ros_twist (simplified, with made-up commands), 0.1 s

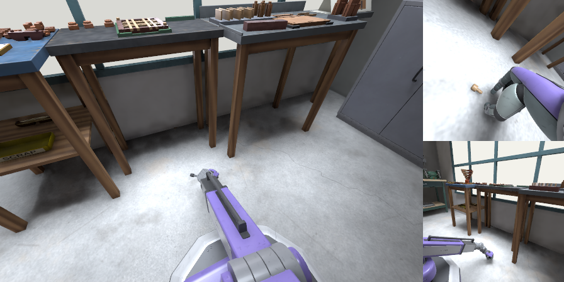R 649 -126 15, 0 0 -100, 70 -71 0, 9, tips 15 28 122, 15 67 123, 6 36 87, -8 31 78, -19 32 71. Base. Camera 31 137 1002, 67 -30 -68, -41 -91 0

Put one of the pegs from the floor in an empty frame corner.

twist: {linear: {x: -0.002, y: -0.004, z: 0.038}, angular: {x: 0.00, y: 0.00, z: 0.00}}
gripper: {position: 0.009}
thumb: {thumb_x: 0.000, thumb_y: 0.000, thumb_z: 0.000}
index: {index_x: 0.000, index_y: 0.000, index_z: 0.000}
middle: {middle_x: 0.000, middle_y: 0.000, middle_z: 0.000}
ring: {ring_x: 0.000, ring_y: 0.000, ring_z: 0.000}
little: {little_x: 0.000, little_y: 0.000, little_z: 0.000}
cmd_vel: {linear: {x: 0.000, y: 0.000}, angular: {z: 0.00}}
